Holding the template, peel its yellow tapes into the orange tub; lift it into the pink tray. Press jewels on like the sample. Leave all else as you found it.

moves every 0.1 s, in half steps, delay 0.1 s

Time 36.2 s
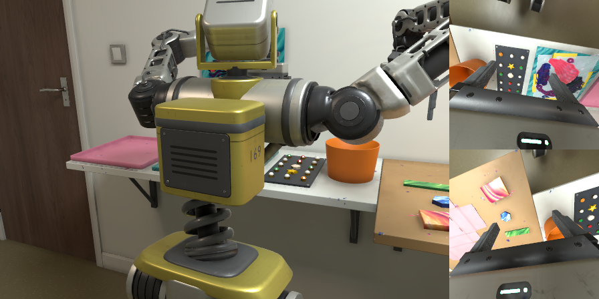C516 R607549478500600500412500548110e614489406 L531549526500600500412500548110e460505535

hold
B500500502
B500500507
B500500514
B500500521
B500500528
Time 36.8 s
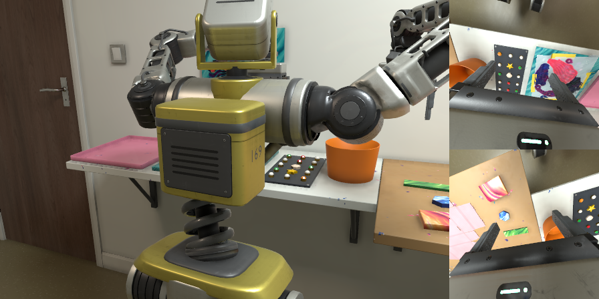C516 R606549481500600500411500546110e615489410 L528549526500600500411500546110e456505534

L498500501 B500500535
R499500503 B500500542
B500500548
B500500553
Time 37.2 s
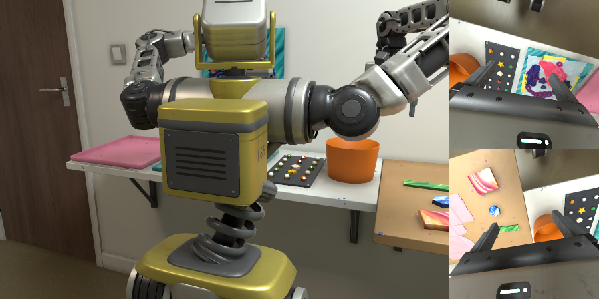C516 R601549490500600500407500537110e616489420 L519549528500600500407500538110e447506530

B500500558
B500500564
B500500569
B500500573
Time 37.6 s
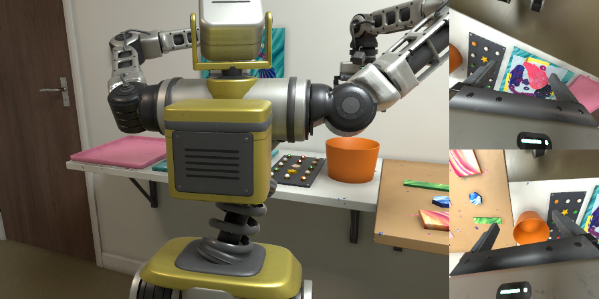C516 R589549506500600500402500521110e616489439 L502549530500600500402500521110e431506519

B500500576
B500500579
R498500501 L497500499 B500500582
B500500585
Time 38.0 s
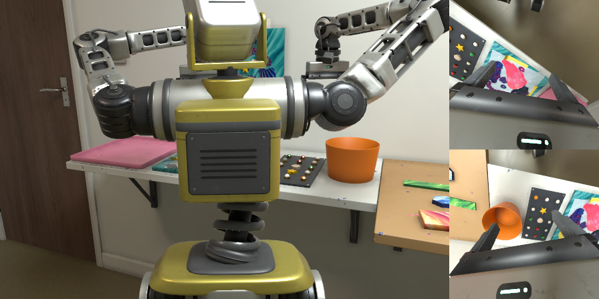C516 R570549524500600500400500499110e611489465 L479549528500600500400500499110e413506501

B500500586
B500500586
B500500586
B500500586
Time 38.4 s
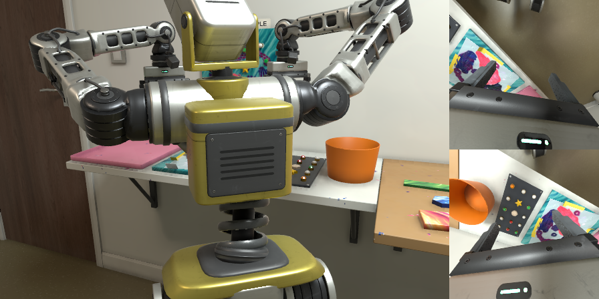C516 R543549538500600500403500474110e598488491 L455549519500600500403500474110e397506477

B500500586
B500500584
B500500581
B500500579
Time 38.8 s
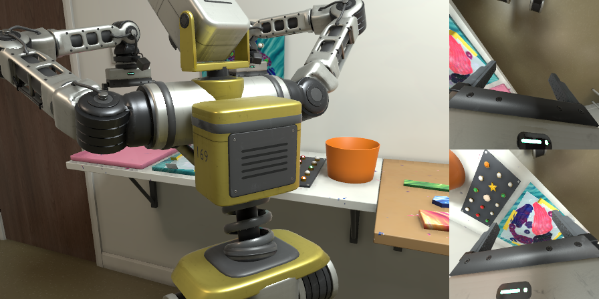C516 R515549545500600500413500450110e579488513 L434549504500600500413500450110e389506449

B500500576
B500500572
L501500502 B500500567
B500500563
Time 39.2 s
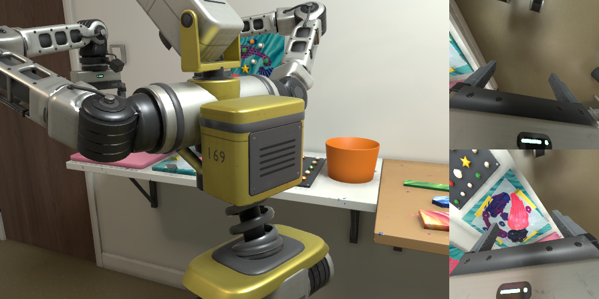C516 R488549545500600500427500432110e558488529 L419549487500600500426500432110e387506423

R502500499 B500500558
B500500552
B500500546
R501500502 B500500539
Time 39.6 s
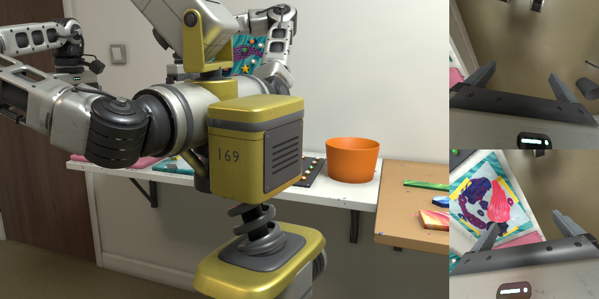C516 R468549541500600500439500420110e540489537 L410549472500600500439500421110e390506404

B500500533
L501500502 B500500526
B500500520
B500500513
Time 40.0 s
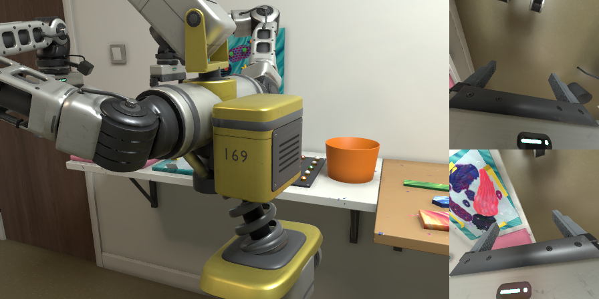C516 R457549537500600500448500415110e529489541 L406549463500600500448500415110e393506393

R503500501
B505500501
B513500499
B524500500
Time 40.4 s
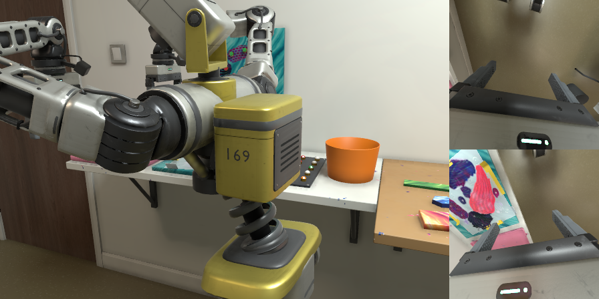C516 R455549536500600500450500413110e526489542 L405549461500600500450500414110e394506391

B534500500
B544500500
B552500500
B559500500
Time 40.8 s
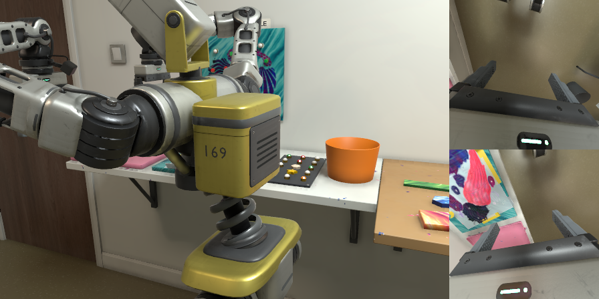C516 R443549543500600500450500413110e515489548 L394549468500600500450500414110e382506397

B563500500
B567500500
B569500500
B569500500
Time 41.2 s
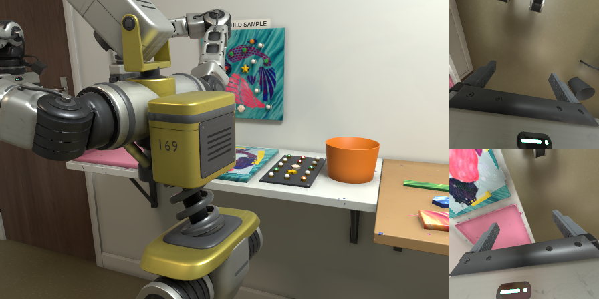C516 R420549557500600500450500413110e492489562 L371549481500600500450500414110e359506411

B568500500
B565500501
B560500501
B554500500
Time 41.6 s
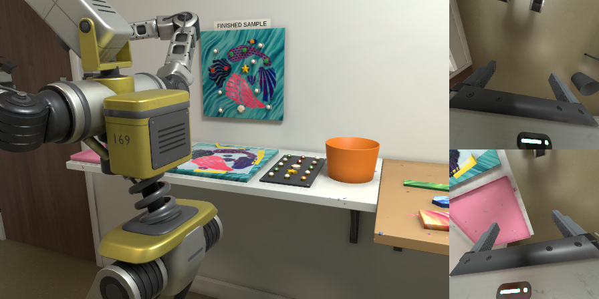C516 R392549573500600500450500413110e461489579 L342550497500600500450500413110e329506428

B546500500
B538500500
B528500500
B518500500
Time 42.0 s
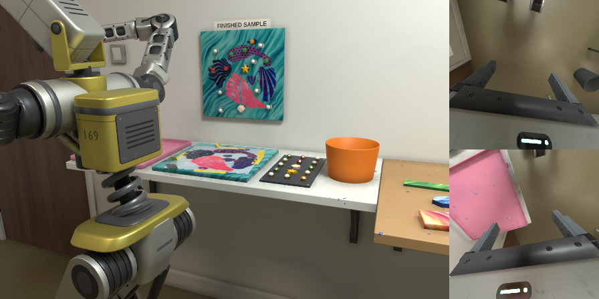C516 R377549581500600500450500413110e449489586 L327550506500600500450500413110e316506435

B508500500
B502500496
B499500488
B500500479
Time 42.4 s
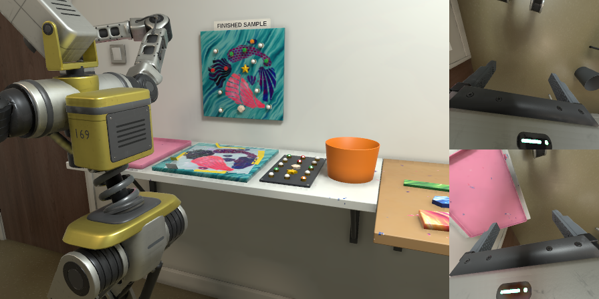C516 R373549584500600500450500414110e445489589 L323550508500600500450500414110e312506438

L501500502 B500500470
L501500502 B501500462
R503500501 B500500453
L501500502 B500500446
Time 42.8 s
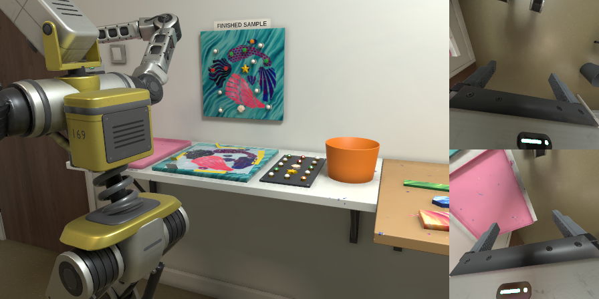C516 R384549588500600500441500419110e459489585 L327549518500600500441500419110e308506451

B500500439
B501500433
R500500500 B500500428
B500500424
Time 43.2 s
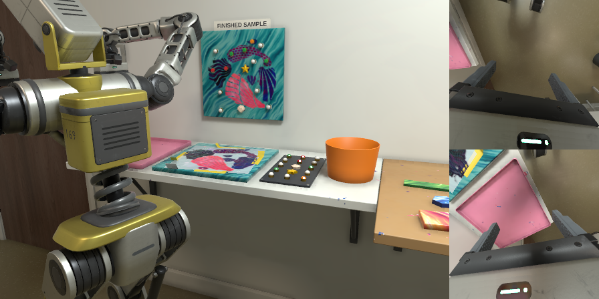C516 R403549592500600500429500429110e474489578 L335549532500600500429500429110e306506467

B500500420
B500500417
R500500500 L501500502 B500500416
B500500416
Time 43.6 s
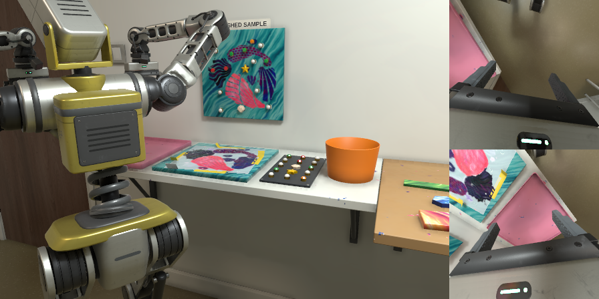C516 R434549592500600500413500450110e501489558 L353550552500600500413500451110e308506501

B500500417
B500500419
B500500421
B500500424
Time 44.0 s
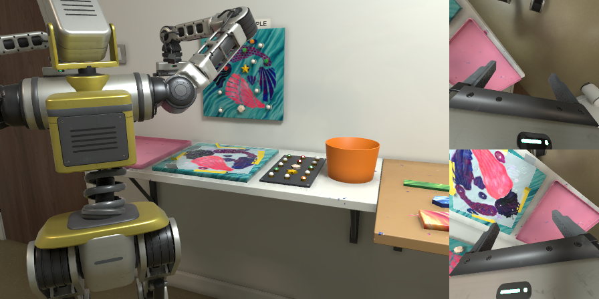C516 R458549587500600500405500470110e515489542 L371549565500600500405500470110e315506521

L499500498 B500500429
B500500435
B500500441
B500500448
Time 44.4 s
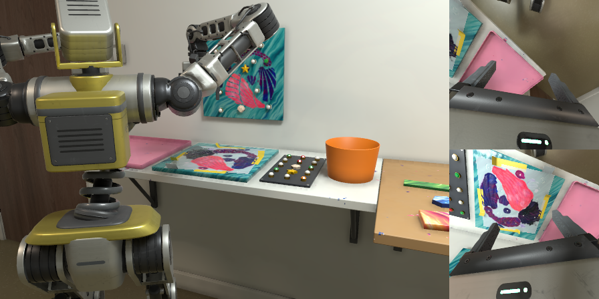C516 R481549576500600500400500491110e526489520 L390550573500600500400500491110e326506542

B500500455
R498500501 B500500463
L498500501 B500500472
B500500482
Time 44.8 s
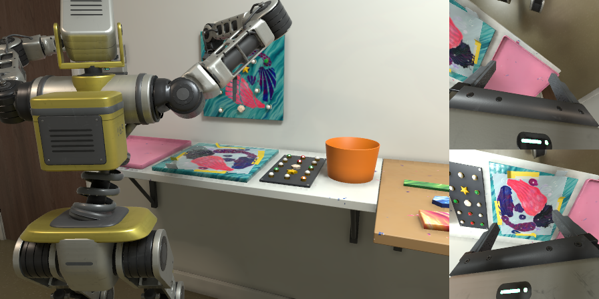C516 R494549566500600500400500505110e531489505 L404549576500600500400500505110e336506554

B500500491
R498500501 L497500499
hold
hold
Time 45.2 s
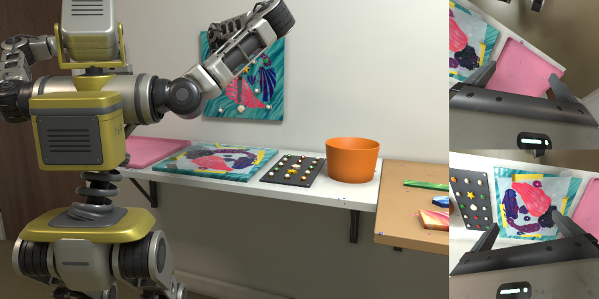C516 R497549564500600500400500508110e532489501 L407549577500600500400500509110e339506557

hold
R500502500500500500460 L502502499500498500460
R501514493500502500460 L516516497497492497460
R503528486500504500460 L534534494494486496460
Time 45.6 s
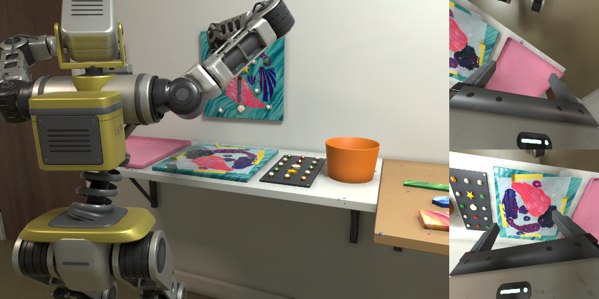C516 R496549564500600500400500508086e532489501 L407550576500600500400500507087e339506557

R504544479500506500468 L553552491491478493460
R505556472500508500500 L563562489490472491460
R506562467500510500500 L568568486488470492463
R506564467500510500500 L570568485488470492500
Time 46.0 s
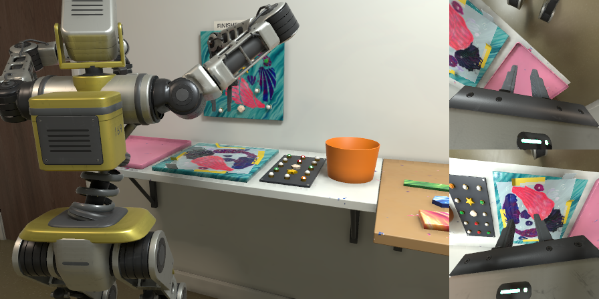C516 R497559559500600500401500513040e536493498 L419561574506600493401505490014e347512562

R506566467500510500500 L571568487486470493500
R506566467500510500500 L571568487486470493500e546532517
R507566466500510500500 L571568487486470493500e550536516
R507566466500510500500 L571566487484470494500e551538513
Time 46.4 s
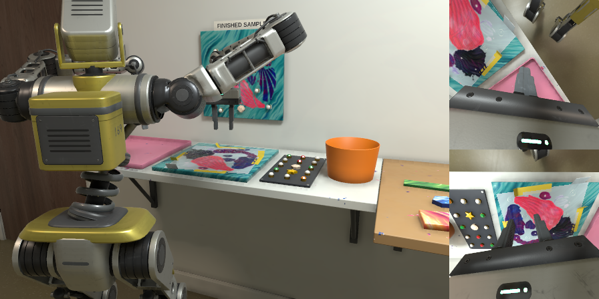C516 R498572553500600500402500520040e539498496 L432574572512598486405507470000e355517565

R506566467500510500500 L569566488482470494500
R505562470500510500500 L566566487485470495500
R504552474500508500500 L558558488488474497500
R504542479500506500500 L548546490490480496500
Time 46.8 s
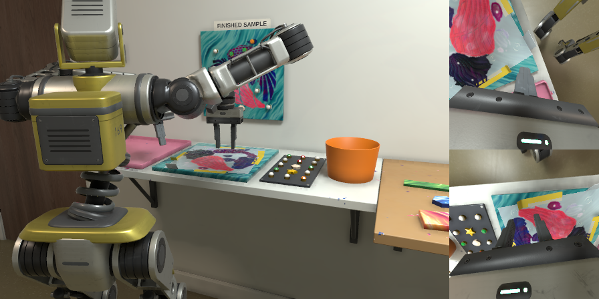C516 R500586546500600500404500527040e543504494 L447588569519596478414506449000e366526568

R503530488 L528534495492488497500
R500522496 L508524499497496499500
R500516500 L501514502
R500510500 L498508501
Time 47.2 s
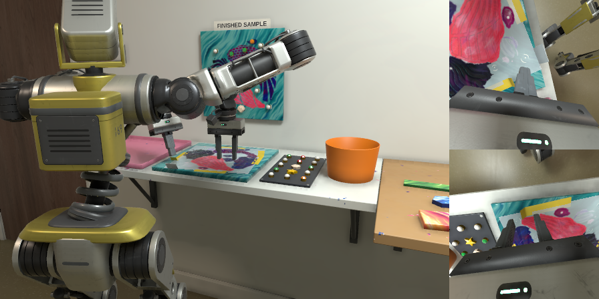C516 R500593543500600500405500530040e544508494 L453596568523594475420504441000e371532568

L500504500
hold
L500500500
hold
R500502500 L500502500
R502516499 L500514500
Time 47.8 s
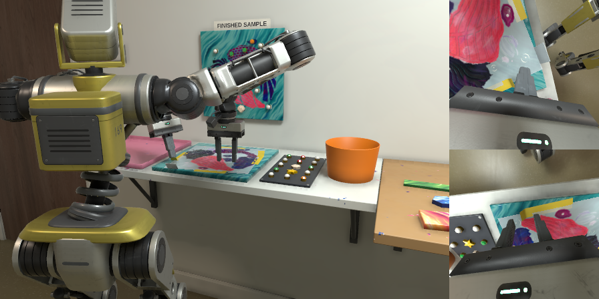C516 R500594543500600500405500530040e544508495 L453597568523594475419504441000e371533568

R502530499 L503526501
R502534499 L503526501
R500528500 L503520501
R500518500 L500516500
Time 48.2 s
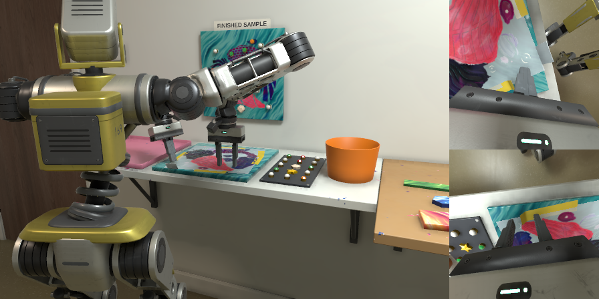C516 R501599543500600500405500530040e544509498 L454601568523594475419504441000e372535568

R500512500 L499514498
R500506500
hold
hold
